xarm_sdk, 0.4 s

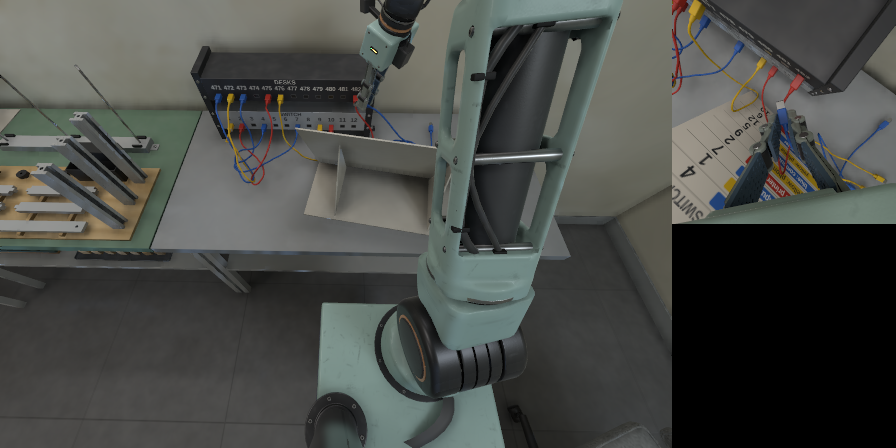R 580 79 970, 15 19 -97, 78 -63 0, 13. Base. Camera -14 136 1406, 49 1 -87, 3 -100 0
arm.set_servo_cartesian([580.5, 78.7, 969.7, -179.8, -14.3, 50.9])
arm.set_gripper_position(79)
base.move(0.0, 0.0, 0.0)

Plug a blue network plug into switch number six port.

arm.set_servo_cartesian([571.6, 147.9, 980.2, -180.1, -14.9, 36.3])
arm.set_gripper_position(2)
